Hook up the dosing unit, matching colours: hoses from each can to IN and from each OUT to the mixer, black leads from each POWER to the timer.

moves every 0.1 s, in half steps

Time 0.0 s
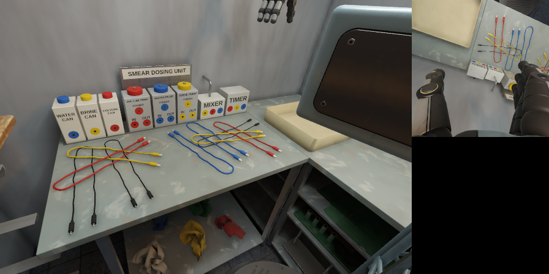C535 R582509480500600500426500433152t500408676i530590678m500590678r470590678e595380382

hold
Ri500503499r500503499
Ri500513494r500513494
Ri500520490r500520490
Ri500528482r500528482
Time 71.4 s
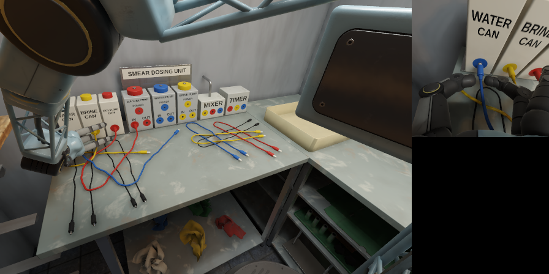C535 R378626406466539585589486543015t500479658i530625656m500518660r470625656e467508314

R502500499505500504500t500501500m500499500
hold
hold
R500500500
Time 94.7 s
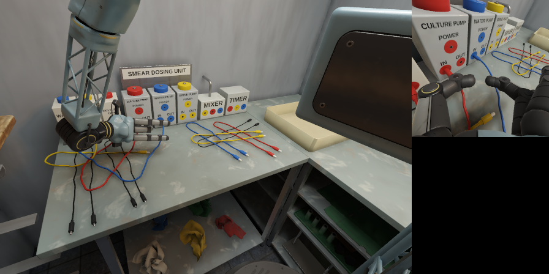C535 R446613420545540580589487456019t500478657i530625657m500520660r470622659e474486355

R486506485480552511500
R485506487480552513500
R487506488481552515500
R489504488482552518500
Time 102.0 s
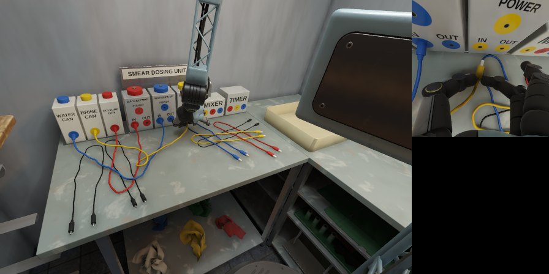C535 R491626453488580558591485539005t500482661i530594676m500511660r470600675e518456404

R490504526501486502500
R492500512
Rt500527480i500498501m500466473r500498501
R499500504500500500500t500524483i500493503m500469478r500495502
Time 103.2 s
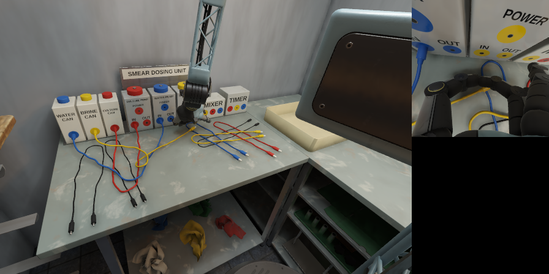C535 R490626456485580558589486543000t500487659i530610668m500504657r470614665e521457406

Ri500520485r500515488
Rr500509492
hold
hold
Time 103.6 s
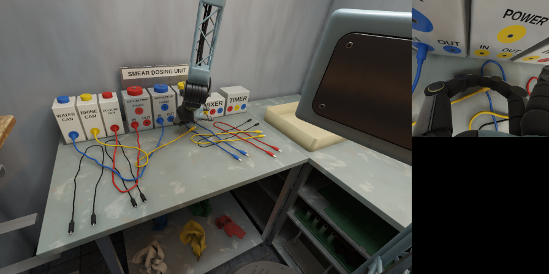C535 R490626456485580558589486543000t500487659i530626656m500504657r470626656e521457406

hold
hold
R500486494502514501500t500499499i500499501m500509504r500499501
R498474485504532501500t500495499m500513504
R494470479504544501500t500491498m500516503
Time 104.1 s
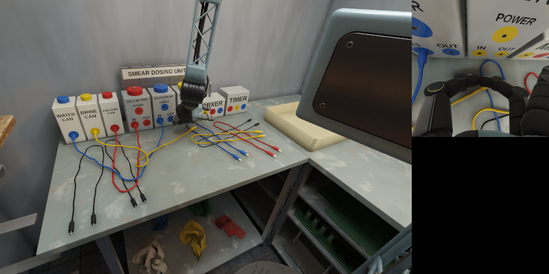C535 R490623455491579560593486533000t500486659i530625656m500509658r470625656e517454403

R494472477504548499500t500491499m500512501
R494476477504552499500e460492467
R492482477504554499500t500497500e471500477
R495490476504556499500e471514479
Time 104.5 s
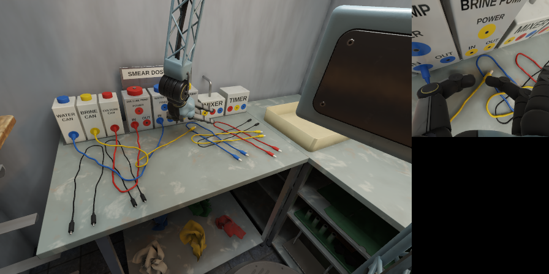C535 R489618450513577562599486496019t500478658i530625657m500520660r470625656e508452396

R493494475505556497500
R494498477505556497500t500501500m500499500
R494504477503554497500
R494512484503548497500
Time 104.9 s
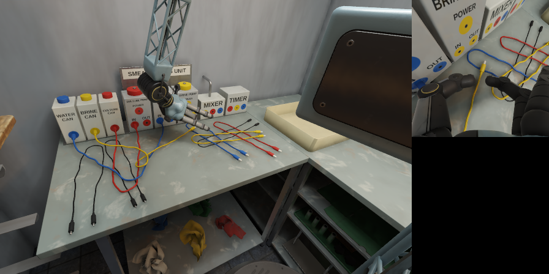C535 R488617445538575554589486456019t500478657i530625657m500520660r470625656e505458394

R491522487503540497500
R493526494502528499500
R496524499500516500500
R499516502500506500500
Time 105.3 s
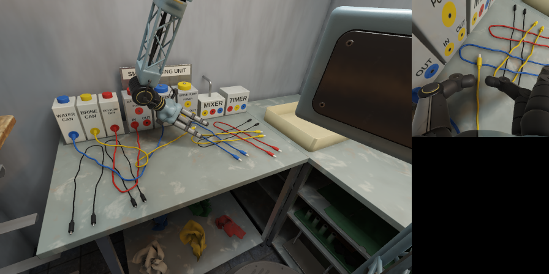C535 R487622443551574545576486437018t500478657i530625657m500520659r470625656e504469395

R499508502
R500504500
hold
hold
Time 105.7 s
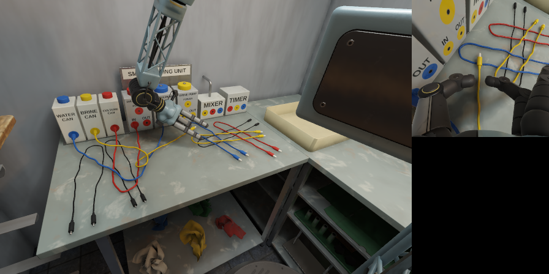C535 R487623443551574545576486437018t500478657i530625657m500520659r470625656e504470395

R513508514497498503500
R525518528496498507500
R532524534495498509500
R530526532493498508500
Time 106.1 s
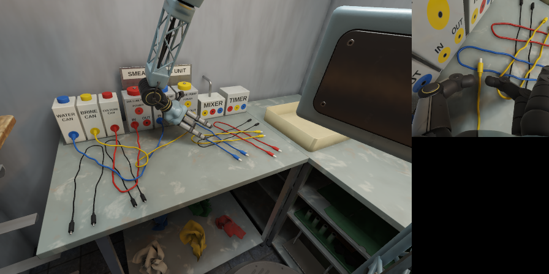C535 R492628449547577543578488438018t500478657i530625657m500520659r470625656e508471399

R521528521496498507500
R513526512
R505522506499500502500
R502518501
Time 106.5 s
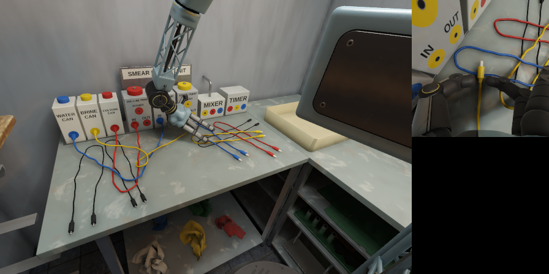C535 R494633451545579542578489438018t500478657i530625657m500520659r470625656e511474402

R502510501
R500504500
R500500500
hold
hold
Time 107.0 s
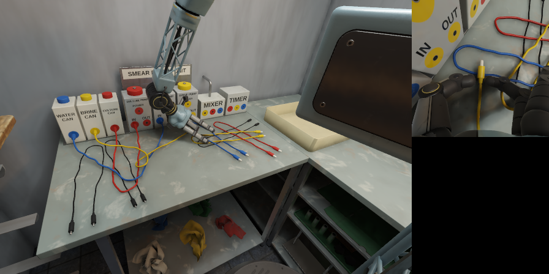C535 R495634452544579542578489438018t500478657i530625657m500520659r470625656e511475402

hold
R501500502
hold
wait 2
Rt500503501m500497501
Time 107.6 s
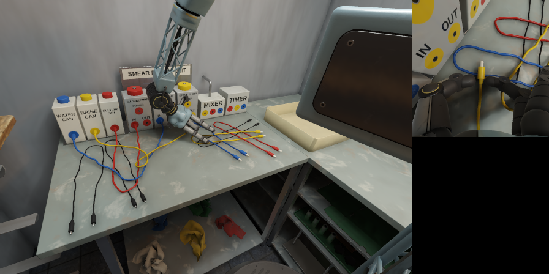C535 R495634452544579542578489438018t500478657i530625657m500519660r470625656e512475402

Rt500504501m500496501
Rt500504500m500495500
Rt500504500m500495500
Rt500504500m500495500
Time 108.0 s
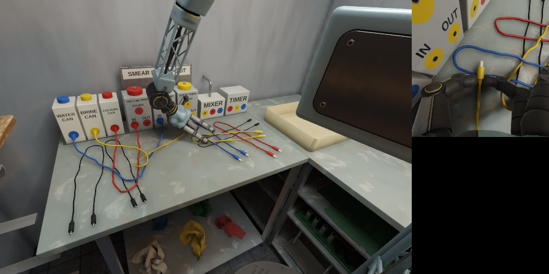C535 R495634452544579542578489438008t500483658i530625657m500514660r470625656e511475402

Rm500499500
Rt500500499m500498499r500499501
Rt500502498i500497503m500494497r500495505
Ri500494505r500493506
